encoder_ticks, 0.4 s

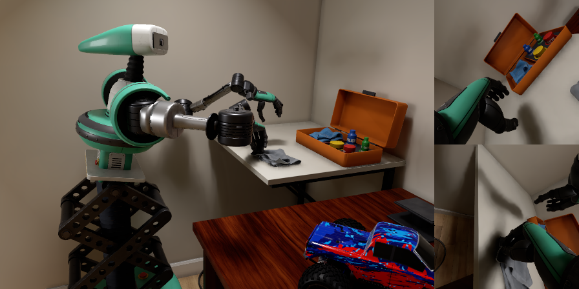R joints 102 49 -94 118 59 -55 23, 524 -67 33, 24 -15 -96, 62 78 3, 0, tips 16 47 124, 21 60 125, 4 48 126, -12 47 122, -27 49 109. L joints 73 19 -48 96 17 -86 33, 654 56 134, 34 16 -93, -93 20 -31, 56, tips 15 -11 125, 21 -82 126, 4 -82 125, -13 -82 122, -27 -85 109. Torso joints 189. Base. Camera -102 -1298 498, 33 89 -31, 94 -35 1
3204,2609,978,3394,2717,1422,2307,0,16,47,124,21,60,125,4,48,126,-12,47,122,-27,49,109,2882,2263,1499,3144,2238,1066,2419,56,15,-11,125,21,-82,126,4,-82,125,-13,-82,122,-27,-85,109,189,0,0,2048

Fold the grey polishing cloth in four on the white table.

3223,2625,997,3360,2834,1449,2156,0,16,55,121,20,56,124,5,44,124,-12,47,122,-27,49,109,2881,2264,1499,3144,2237,1066,2419,56,16,-11,125,21,-82,126,4,-82,125,-13,-82,122,-27,-84,109,189,0,0,2048
